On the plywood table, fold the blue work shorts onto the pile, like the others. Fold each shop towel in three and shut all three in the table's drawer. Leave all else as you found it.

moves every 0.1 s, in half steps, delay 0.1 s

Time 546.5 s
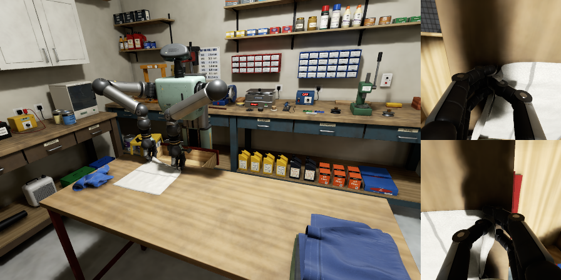C522 R398655563501600502542498591000t500496645i523495644m500511649r477496644e339542582 L447656531501600502459502409000t500505642i523499644m500488648r477498644e507545513

R504500510t500494500i500512502m500498497r500512502 L504498510t500511502i500488502m500497499r500488502
R502500508t500497500i500506501m500495497r500506501 L502498508t500509503i500494502m500500499r500493502
R502498506t500494501i500507501m500499498r500506501 L502498508t500509502i500493501m500496500r500493501
R502498506i500504501m500499499 L502498508t500505501r500497500
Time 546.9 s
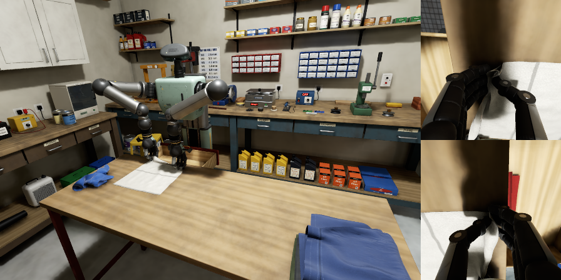C522 R399655565501600502542498591000t500492645i523506646m500509647r477507646e339543582 L448655532501600502459502409008t500512644i523488646m500487646r477488646e507545513

R504498508t500492500i500506500m500503498r500506500 L504498508t500508500i500494500m500494500r500494500
R504498508t500496500i500503500m500502500r500503500 L504500508t500505500i500497500m500498500r500497500
R504500508t500493500i500505500m500506501r500505500 L502500508t500508500i500495500m500495500r500495500
R502500508t500498500i500502500m500504501r500502500 L502500508t500505500i500497500m500497500r500497500
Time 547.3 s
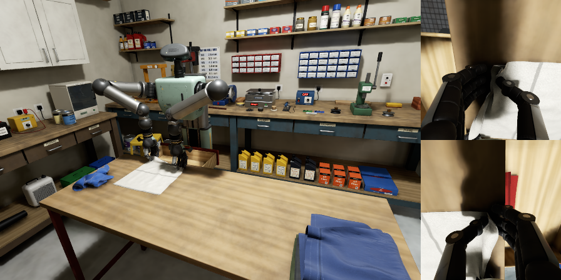C522 R399655566501600502542498591007t500486645i523512646m500510645r477512647e339543582 L449655534501600502459502409018t500519645i523483647m500483646r477483646e508545513

R502498508t500496500i500505500m500506500r500505500 L502498508t500508500i500495500m500494500r500495500
R502498508t500498500i500503500m500503500r500503500 L504498508t500506501m500497500
R504500508t500495500i500506500m500506500r500506500 Lt500509500i500494500m500494500r500494500
R504500508t500498500i500503500m500503500r500503500 L502500506t500506500i500496500m500496500r500496500
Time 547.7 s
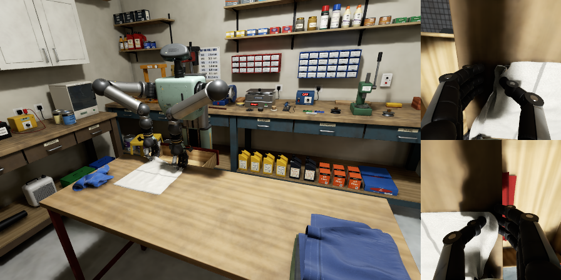C522 R400655568501600502542498591016t500482645i523516647m500516646r477516647e339543581 L449655535501600502459502409030t500526645i523479647m500478646r477479647e508545513

R504498508t500495500i500505500m500505500r500505500 L502500508t500508500i500494500m500494500r500494500
Rt500491500i500507500m500507500r500507500 L504500510i500496500m500496500r500496500
Rt500488500i500510500m500510500r500510500 L504498508t500508500i500494500m500494500r500494500
Rt500488500i500511500m500511500r500511500 L502498506
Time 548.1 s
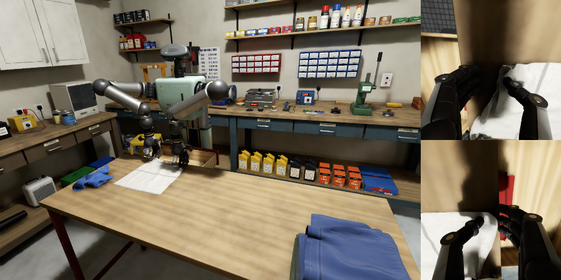C522 R401655569501600502542498591026t500477645i523521647m500521646r477521647e340543581 L450655536501600502459502409042t500533645i523473647m500473646r477473647e508545513

Rt500491500i500509500m500509500r500509500 L502500508t500508500i500494500m500494500r500494500
Ri500506500m500506500r500506500 Li500492500m500492500r500492500
Li500492500m500492500r500492500
Lt500503500
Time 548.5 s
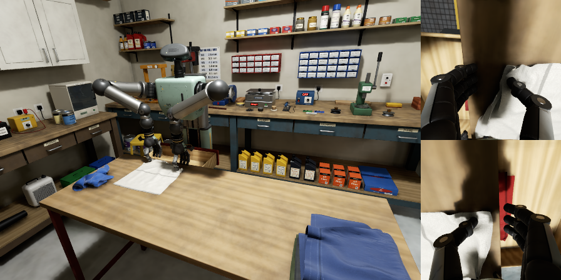C522 R401655569501600502542498591048t500466645i523532647m500532646r477532647e340543581 L450655537501600502459502409056t500540645i523466647m500466647r477466647e508545513

Lt500503500
Li500499500m500499500r500499500
Lt500502501
Lt500501501
hold
Lt500499500
R500496502 L500496502t500497500i500504500m500503500r500503500
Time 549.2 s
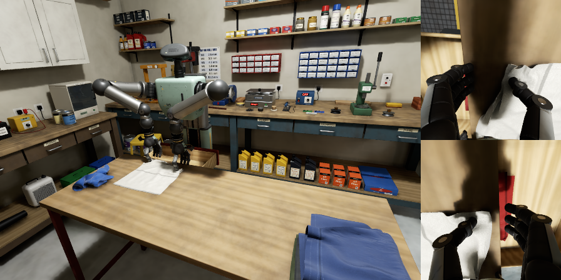C522 R401655569501600502542498591051t500465645i523533647m500533646r477533647e340543581 L450655537501600502459502409064t500543645i523461647m500461646r477461647e508545513

R500490502 L500490502t500495500i500505500m500505500r500505500
R500482504498500500500 L500482502498500500500
R500476504496498502500 L502476502496500500500t500495500
R500476502 L500476502t500496500i500502500m500502500r500502500
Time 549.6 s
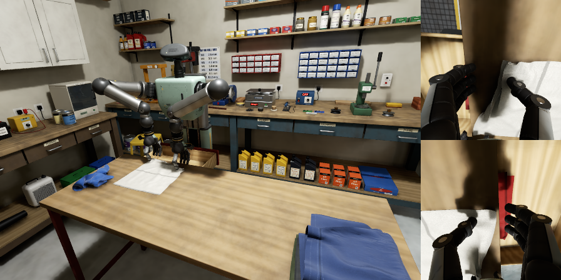C522 R400652569501600501541499591051t500465645i523533647m500533646r477533647e339541582 L451653537501600501459501409056t500539645i523465647m500465647r477465647e508544514

R500482498 L498480502t500499500i500501500m500501500r500501500
R496488490 L498486498t500499500
R494492482 L496490494
R492494476 L492490488
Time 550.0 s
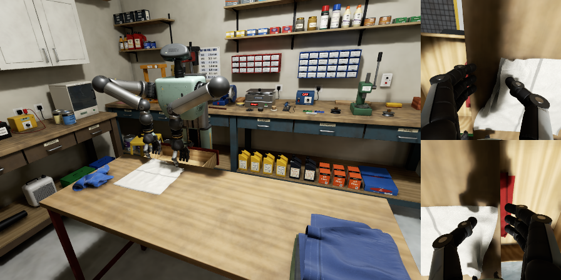C522 R400649567500600500541500591051t500465645i523533647m500533646r477533647e339539583 L450649537501600501459501409053t500536645i523466647m500466647r477466647e509542514

R492494470 L490492486
R489494464 L490494486
R487494460 L490494484
R487496458 L488494482
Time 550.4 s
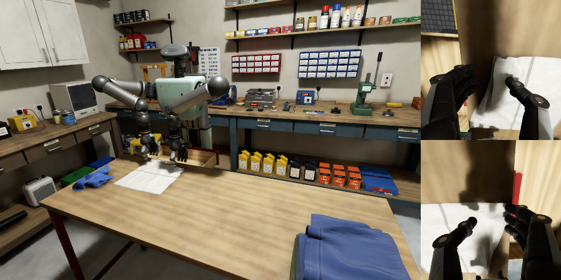C522 R398648560500600501541499591051t500465645i523533647m500533646r477533647e339538583 L448648533501600501459501409053t500536645i523466647m500466647r477466647e509541514

R487496458e506496496 L488494482
R489496462e508494496 L488494484
R491496468 L490494486
R492496474498500500500 L492494490
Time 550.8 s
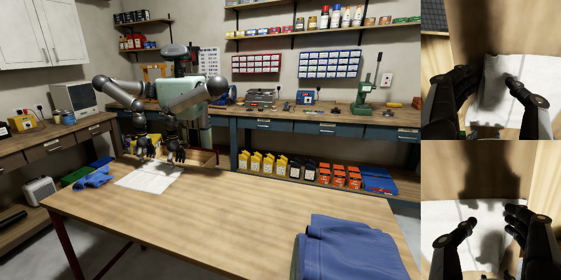C522 R395647551500600501541499591051t500465645i523533647m500533646r477533647e340537583 L446647529501600501459501409053t500536645i523466647m500466647r477466647e508540514

R494496482 L496496492
R498498492 L498498496
R500498498
hold
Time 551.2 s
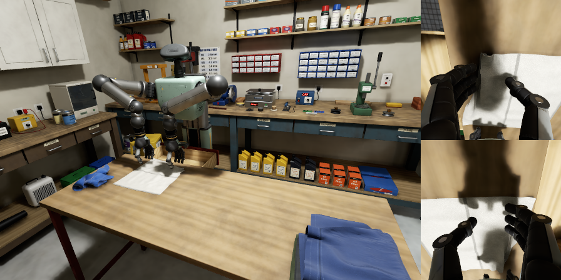C522 R394647547500600500541500591051t500465645i523533647m500533646r477533647e341537582 L445647527501600501459501409053t500536645i523466647m500466647r477466647e507540514

L500498504
hold
L500500502t500496500i500504500m500503500r500504500
L502504500t500497500i500502500m500501500r500501500
L504510498t500492498i500504499m500504499r500504499
